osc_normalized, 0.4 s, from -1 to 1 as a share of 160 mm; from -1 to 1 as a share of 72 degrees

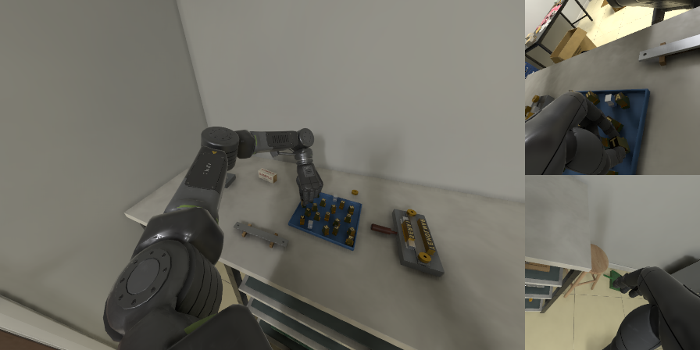R 320 -388 241, 0 0 -100, 100 0 0, 96, tips 15 -12 123, 21 106 124, 4 106 125, -13 107 122, -28 104 102. L 457 399 41, 0 0 -100, 42 91 0, 1, tips 15 -35 124, 16 -58 125, 7 -44 69, -10 -40 61, -21 -39 56. Base. Head 56 32. Camera 85 74 501, 43 70 -57, 82 -57 -7

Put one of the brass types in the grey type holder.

[0.001, -0.004, -0.002, 0.000, 0.000, 0.000, -1.00, 0.000, 0.000, 0.000, 0.000, 0.000, 0.000, 0.000, 0.000, 0.000, 0.000, 0.000, 0.000, 0.000, 0.000, 0.000, -0.051, 0.116, 0.244, 0.012, 0.000, 0.101, 1.00, 0.000, 0.000, 0.000, 0.000, 0.000, 0.000, 0.001, -0.001, -0.027, 0.001, -0.005, -0.024, -0.004, -0.001, -0.019, 0.000, 0.000, 0.000, 0.000, 0.000]
